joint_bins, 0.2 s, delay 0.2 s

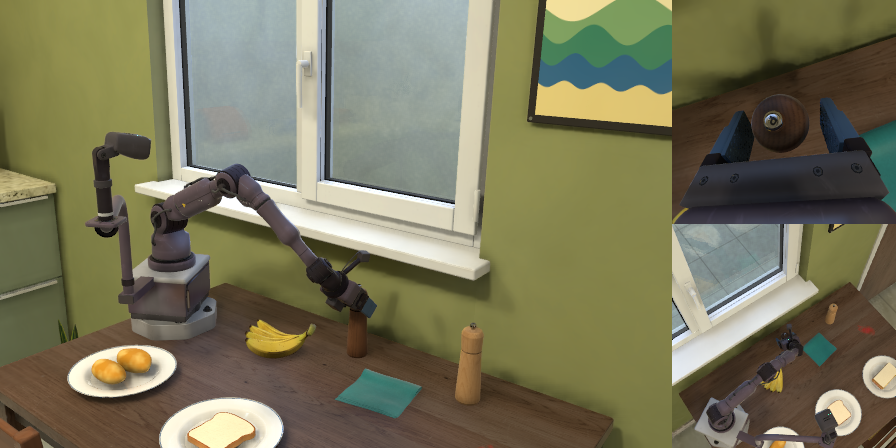R joints 33 57 13 79 52 46 -116, 532 -103 140, 46 57 -68, 78 -62 0, 77. Camera 680 -1630 802, -13 95 -28, 99 14 2

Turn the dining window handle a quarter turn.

129 126 128 129 127 129 129 216
